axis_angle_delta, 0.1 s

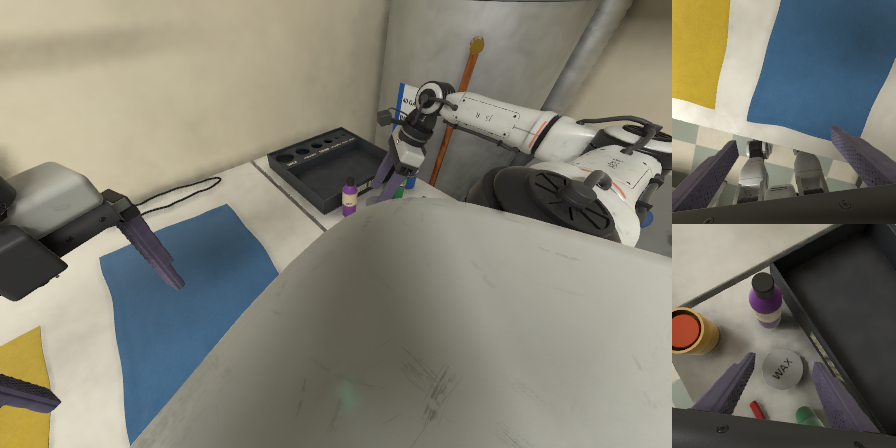R 257 -602 42, 30 15 -94, 45 -89 0, 79. L 368 -64 201, 0 0 -100, 0 -100 0, 128. Base. Head -63 45. Camera 107 -72 475, 32 -62 -71, -89 -46 0

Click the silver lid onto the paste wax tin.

right position: 0.0 0.0 -0.1; rotation: -0.51 -0.86 -0.04 0.1
left position: 0.0 0.0 0.0
base: 0.0 0.0 0.0
